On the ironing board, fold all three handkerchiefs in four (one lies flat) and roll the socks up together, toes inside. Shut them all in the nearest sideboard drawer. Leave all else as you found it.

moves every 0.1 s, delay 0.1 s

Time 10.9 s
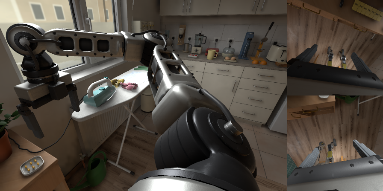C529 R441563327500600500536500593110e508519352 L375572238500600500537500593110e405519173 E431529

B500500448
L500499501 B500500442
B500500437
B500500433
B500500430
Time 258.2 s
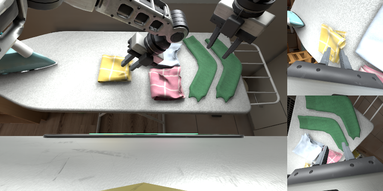C566 R556580322500600500569500428043e615518281 L486604326436577500577564499029e461524311 E500566

L508483500500500488500e482479502
L504482500500500487500
L501483499500500486500
L499484498500500485500
L497484497500499485500
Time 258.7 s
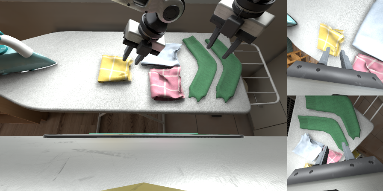C566 R556581322500600500570500428043e615519281 L488595326457590500590543499033e450515312 E500566

L495484496500499487500
L494486497500500488500
L495490497499500490500
L496493498499500494500
L498496499500500497500
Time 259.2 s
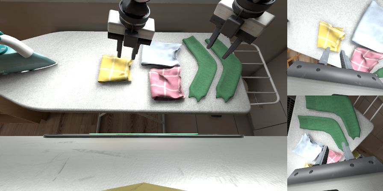C566 R556580322500600500570500428043e615519281 L486588324478598500598522499033e433510311 E500566

hold
hold
hold
R503500501500498500503 L498499499
R508500502500496500507 L496498499500500499503
R515501504500493500500 L492496498500500497500
